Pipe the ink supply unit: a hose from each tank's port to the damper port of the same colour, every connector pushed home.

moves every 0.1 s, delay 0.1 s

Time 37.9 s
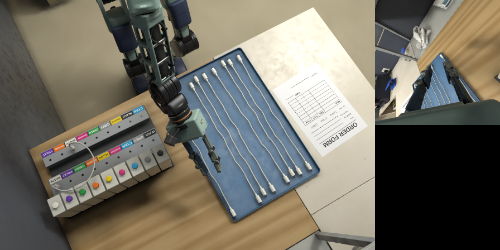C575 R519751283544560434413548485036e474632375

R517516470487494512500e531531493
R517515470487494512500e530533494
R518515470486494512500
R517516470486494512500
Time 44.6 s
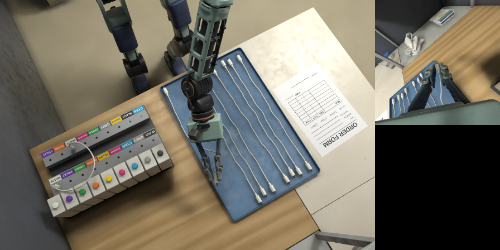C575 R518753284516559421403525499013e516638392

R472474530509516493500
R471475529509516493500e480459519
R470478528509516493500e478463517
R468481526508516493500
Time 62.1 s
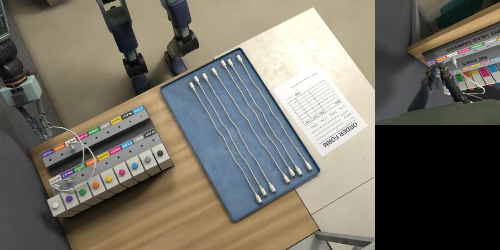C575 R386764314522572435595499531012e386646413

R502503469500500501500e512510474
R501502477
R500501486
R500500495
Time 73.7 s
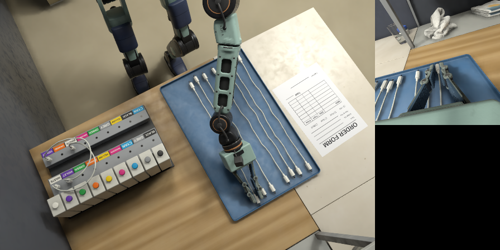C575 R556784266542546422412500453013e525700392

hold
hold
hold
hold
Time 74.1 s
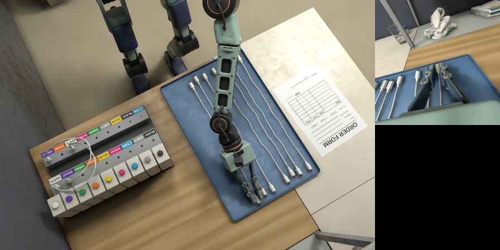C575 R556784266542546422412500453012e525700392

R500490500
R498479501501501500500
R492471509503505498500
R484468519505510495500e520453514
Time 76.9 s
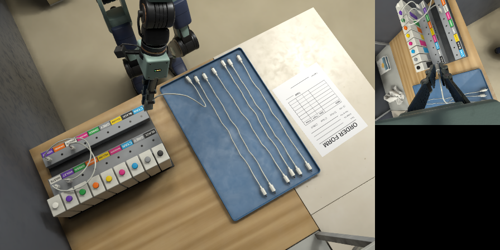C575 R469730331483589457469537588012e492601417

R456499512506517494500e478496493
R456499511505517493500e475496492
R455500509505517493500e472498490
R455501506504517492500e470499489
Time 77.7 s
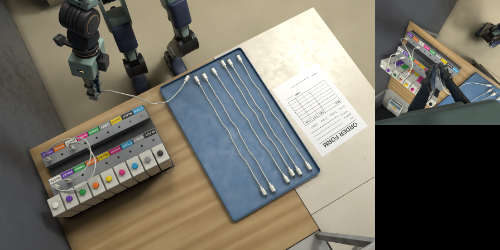C575 R429730338491597476528526592012e464599408

R460502493496514489500
R462502490495514488500
R464502487494514488500
R467502485493513488500
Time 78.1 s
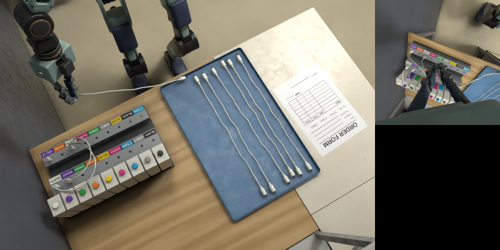C575 R414731334501596472549524584012e452601405

R471503482493514488500
R475505479494514488500
R482507475496514489500
R490508470497514489500
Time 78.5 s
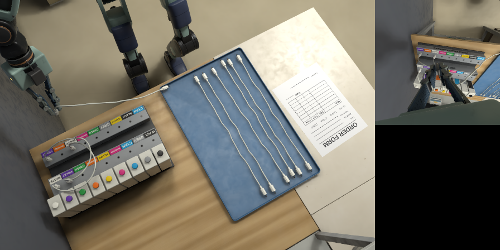C575 R401733324512592462571519567012e436609399

R501512462499515489500
R512516457501515489500
R519522455502513491500
R519529459501510493500e505533469
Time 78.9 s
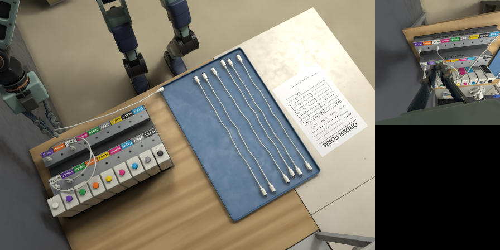C575 R405740306518590460586505550012e434621387

R517538467500507495500
R515542473
R515533473
R515519471
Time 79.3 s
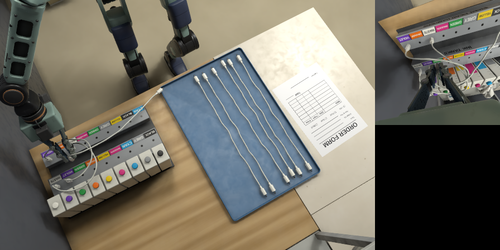C575 R411756293520589459589501545012e435636376

R513508476
R509502484
R504499492
hold
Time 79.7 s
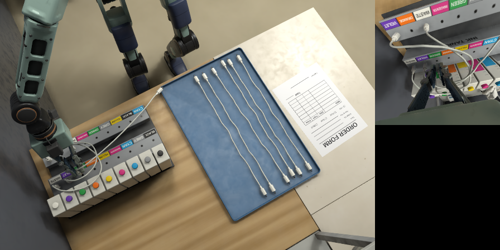C575 R415758285520589459589501545012e438641373

hold
R500500500
hold
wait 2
R500504501501500499500
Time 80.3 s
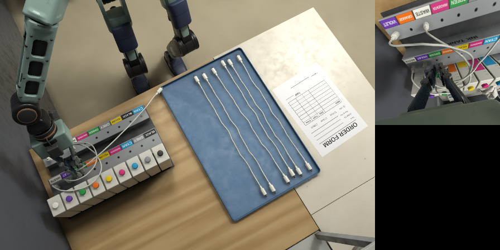C575 R415758285520589459589501545012e438641373

R499508501501500498500
R499510500
R499508500
R500507501
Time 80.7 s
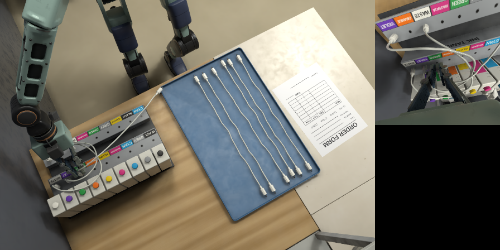C575 R415762285521589459589499545012e436644372

R501508501
R501511502
R501515503
R501519503
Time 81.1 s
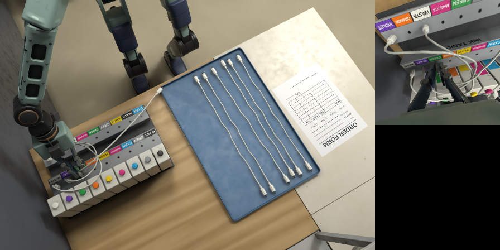C575 R415763285521588458589500545012e435645372

R502523504
R502523504
R502526505503500500500
R502527505
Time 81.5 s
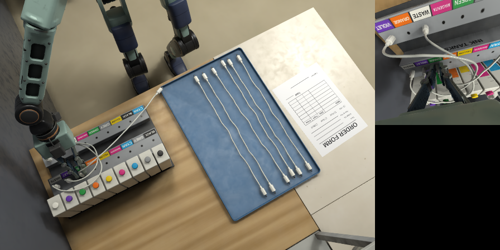C575 R415764285522587456589501545012e433646372

R502526505
R502522504
R501517503
R501511502
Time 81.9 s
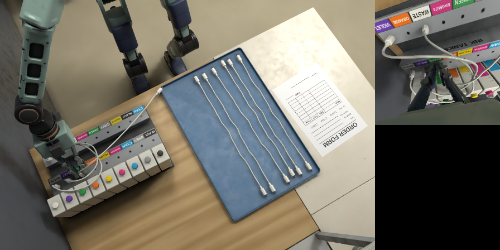C575 R415764285522587456589500545012e433645372

R501505501
R500501500
R500498500
R500497500
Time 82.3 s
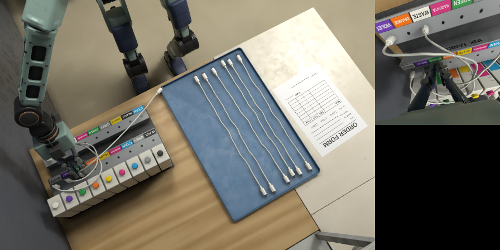C575 R415764285521589459589499545012e435645372

hold
hold
R500497500500500500510
R500497500500500500508
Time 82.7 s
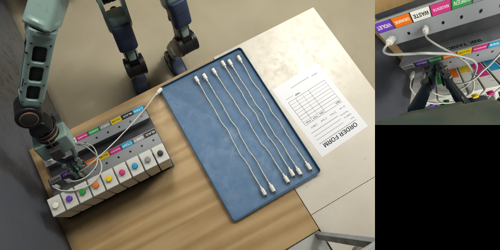C575 R415764285521589459589499545012e435645372

hold
R500501501
hold
hold
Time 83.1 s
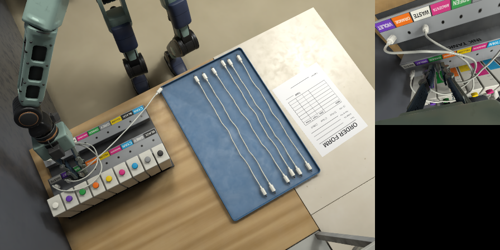C575 R415763285521589459589499545021e435645372

hold
R498491504e504493502
R496479508
R495464513502501499500
R494457518504503498500
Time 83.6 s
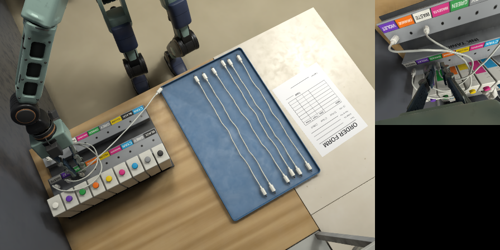C575 R414757287521589459589499545021e437638374

R496453522508505495500
R499456524513507493500
R503462525515509493500
R508470526516509493500
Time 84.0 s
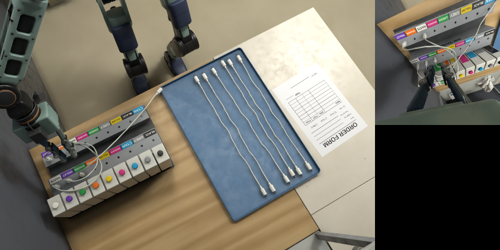C575 R413740296524591467592489537021e440629379

R513479529517509493500
R516487530517509494500
R520494531517508495500
R523498531517508496500
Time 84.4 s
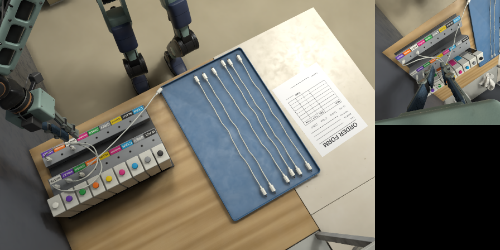C575 R419729309530594487594472517021e446624381

R525503532518508496500e516501496
R526505532518508496500
R527508532517508496500
R528509531517507497500
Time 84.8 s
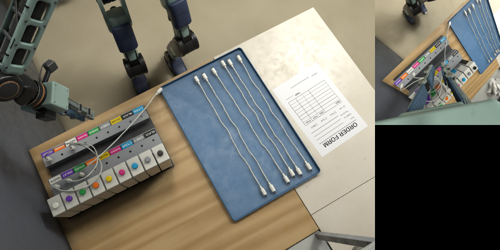C575 R430730323536593507593464497021e452623380

R528511531518507498500
R528513529518508498500
R529514527517508499500
R530516527517507499516
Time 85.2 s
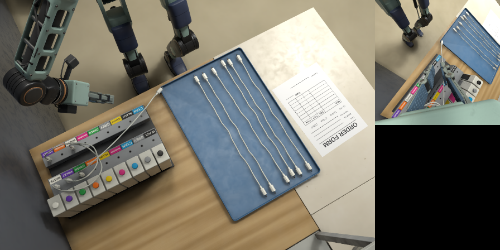C575 R443735336541588526591465477021e458626378

R531519526518507500500e517518488
R530521523518507501500
R531523521517507502500
R532525520517507502500
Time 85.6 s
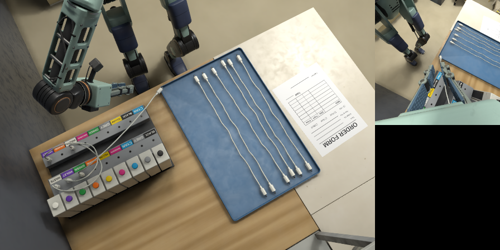C575 R456743347544579544587474459021e465634373

R531526519517506503500
R530528517517506503500
R530530516516506503500
R526533514515506503500
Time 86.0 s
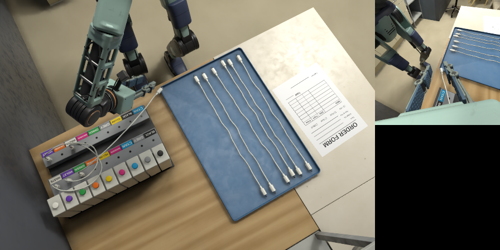C575 R470755355546567559584491446037e470648367

R517534507510504502500
R507534501505502501500
R500527498501501500500e498525495
R498518498e500517497
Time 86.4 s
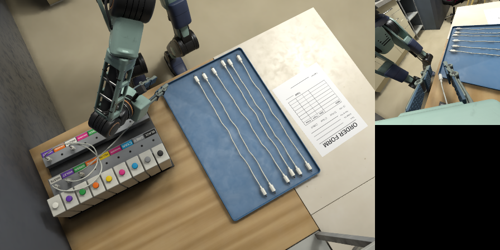C575 R476770357547560565581501442037e471663363

R499509499e499506499
Re499500500
hold
hold
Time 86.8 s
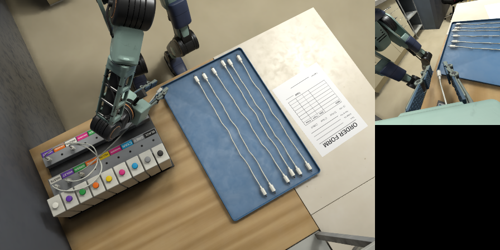C575 R475773357547560565581500441037e470665363

hold
hold
hold
R498505499499500501484
R496511498498500502500
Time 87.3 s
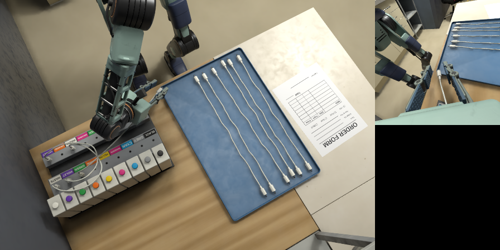C575 R475773357547560565581500441037e470665363

R496512498
R498511498499500500500
R499510498
R499509499
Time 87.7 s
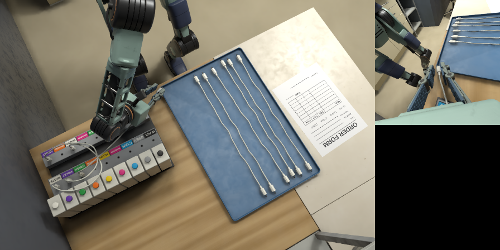C575 R474778356546562564581500441021e470668362

hold
hold
R500500500500500500480
hold
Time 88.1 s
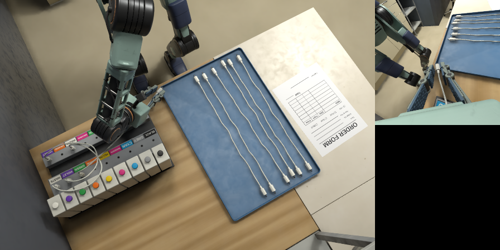C575 R474780356546562563581500441021e469670362

hold
hold
hold
hold
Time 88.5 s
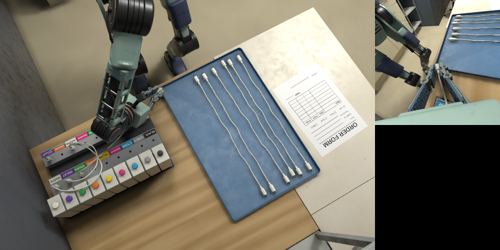C575 R474780356546562563581500441013e469670362

hold
hold
R500490500
R499481500499499501500
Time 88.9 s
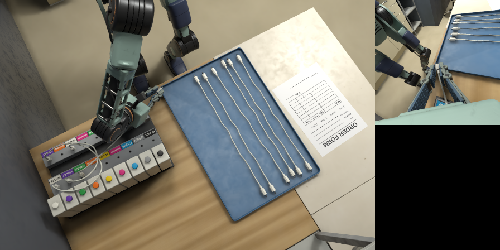C575 R474780356546562563581500441012e469670362

R493476498495495503500
R487475497492491506500
R483479496491489508500
R481484496490488508500e521472511
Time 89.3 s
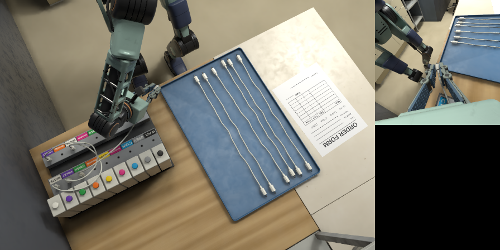C575 R471771355539568562585500447012e473658364

R480487496489487508500
R480488496489487509500
R481488495489487509500
R482487495489487508500
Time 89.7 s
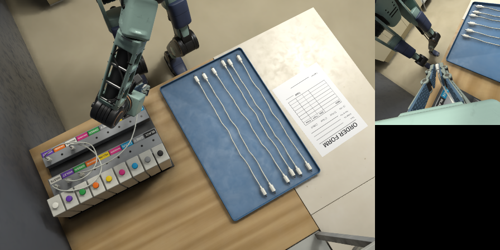C575 R461764354516583553594504465012e483643371

R481487495489487508500
R481488495488487508500
R481489495488488507500
R481489495487488507500
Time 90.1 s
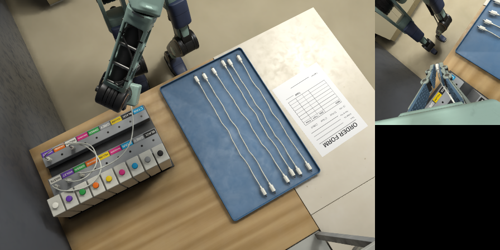C575 R454759352499591541598510480012e488634377

R480491494487488506500
R480493494487487504500
R480495493487487502500
R479496492486488501500
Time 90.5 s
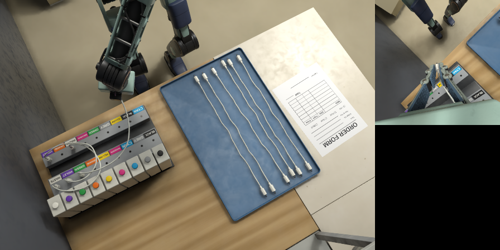C575 R445755349485597521599516497012e490624385

R480498492486488499500
R482501492487488497500
R482504492487488495500
R482506492487489494500e441486505
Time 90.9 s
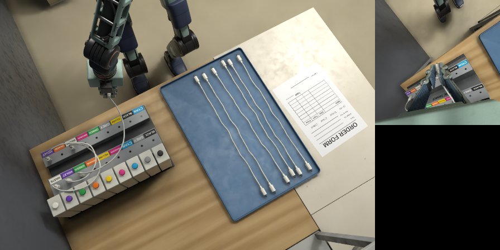C575 R437755346485599498598516512012e479615390

R484506493489490493500
R488506494491492493500
R489507494492493493500
R489507494492492493500
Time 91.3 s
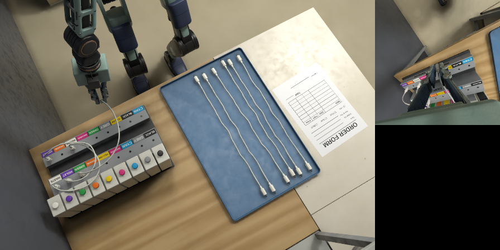C575 R430758343497598478596509525012e445611393

R489507494492492493500
R489507493491492492500
R487509488490491491500
R487510481490491491500
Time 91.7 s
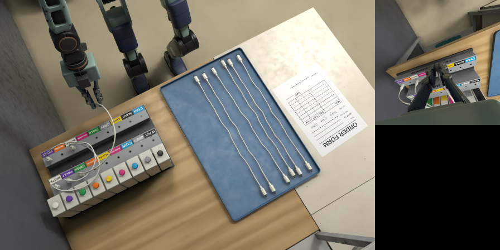C575 R425761340510594467593503536012e415618402

R492509472492493493500
R498507466495496495500
R503506464497498498500
R504505466
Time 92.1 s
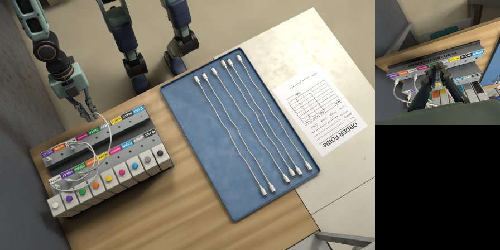C575 R422765327522589459589498545012e405629401

R503503474
R503501483
R502500492
hold
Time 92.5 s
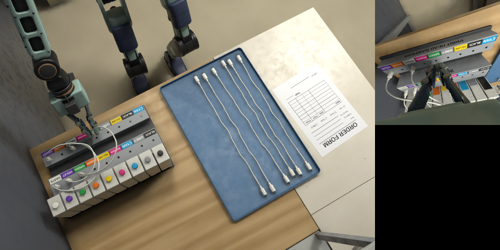C575 R423766317522588458589499545012e409631395

hold
hold
hold
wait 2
R499505501501500500500
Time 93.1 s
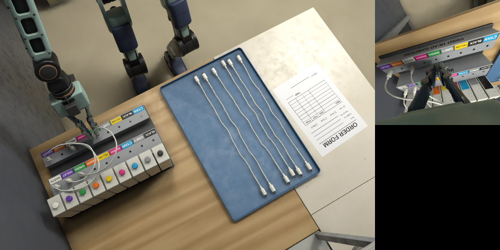C575 R424766317522588458589499545012e409631395

R498509503502500500500
R499510502
R499509501
R500509501
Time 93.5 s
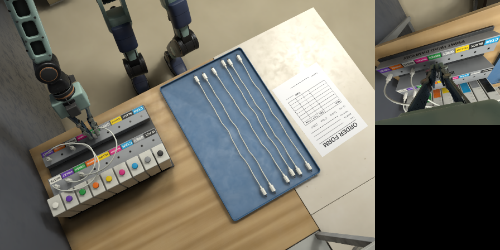C575 R423769317522589460589498545012e409633394

R500510502
R500515502
R501519503
R501523503
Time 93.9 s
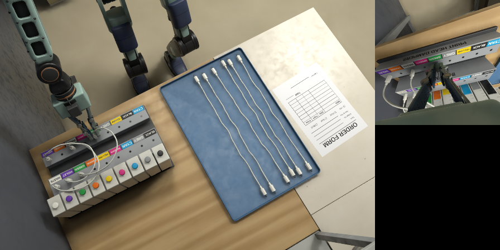C575 R423770317522588458589499545012e406635394

R501524503
R501521504
R501520504
R501512503
